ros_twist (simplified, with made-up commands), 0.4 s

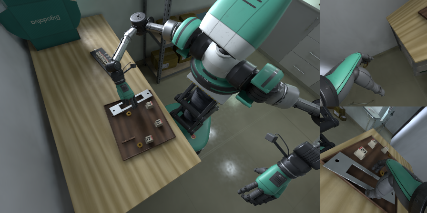R 454 -235 30, 2 8 -100, 15 99 8, 67, tips 15 4 124, 24 87 126, 7 87 125, -10 40 66, -21 39 60. L 383 416 175, 0 -1 -100, -100 1 0, 96, tips 15 12 123, 21 -106 124, 4 -106 125, -13 -107 122, -28 -104 102. Base. Camera 697 163 786, -40 -30 -86, -72 69 9

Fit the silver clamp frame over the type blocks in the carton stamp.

right_twist: {linear: {x: 0.000, y: 0.004, z: -0.001}, angular: {x: 0.00, y: 0.00, z: 0.00}}
right_gripper: {position: 0.064}
right_thumb: {thumb_x: 0.003, thumb_y: 0.003, thumb_z: 0.002}
right_index: {index_x: 0.000, index_y: 0.000, index_z: 0.000}
right_middle: {middle_x: 0.000, middle_y: 0.000, middle_z: 0.000}
right_ring: {ring_x: 0.000, ring_y: 0.000, ring_z: 0.000}
right_little: {little_x: 0.000, little_y: 0.000, little_z: 0.000}
left_twist: {linear: {x: 0.000, y: 0.000, z: 0.000}, angular: {x: 0.00, y: 0.00, z: 0.00}}
left_gripper: {position: 0.096}
left_thumb: {thumb_x: 0.000, thumb_y: 0.000, thumb_z: 0.000}
left_index: {index_x: 0.000, index_y: 0.000, index_z: 0.000}
left_middle: {middle_x: 0.000, middle_y: 0.000, middle_z: 0.000}
left_ring: {ring_x: 0.000, ring_y: 0.000, ring_z: 0.000}
left_little: {little_x: 0.000, little_y: 0.000, little_z: 0.000}
cmd_vel: {linear: {x: 0.000, y: 0.000}, angular: {z: 0.000}}
